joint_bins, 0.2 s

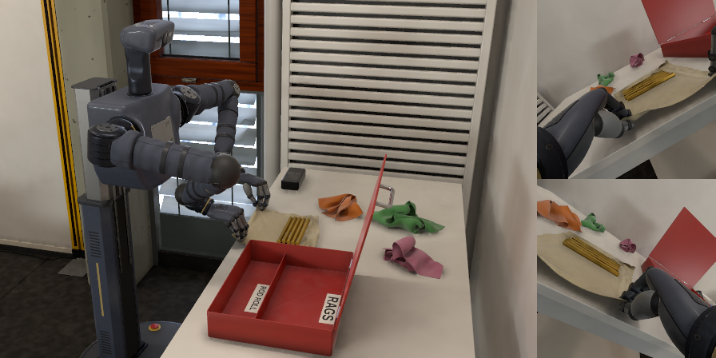R joints 83 -7 -135 124 -164 109 -34, 363 39 827, 41 10 -90, 91 4 42, 0, tips 14 37 125, 20 48 125, 4 45 124, -12 47 122, -27 49 110. L joints 57 85 -123 138 -52 -52 131, 343 254 827, 39 -27 -88, -91 1 -41, 0, tips 15 -42 125, 22 -52 126, 5 -50 126, -13 -47 121, -27 -49 109. Torso joints 679. Base. Camera 1031 -1624 1747, -31 87 -38, 94 33 0

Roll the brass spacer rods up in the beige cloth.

123 125 126 130 128 135 131 0 128 128 128 128 128 128 128 128 128 128 128 128 128 128 128 123 129 124 129 119 123 131 0 128 128 128 128 128 128 128 128 128 128 128 128 128 128 128 128 128 128 128
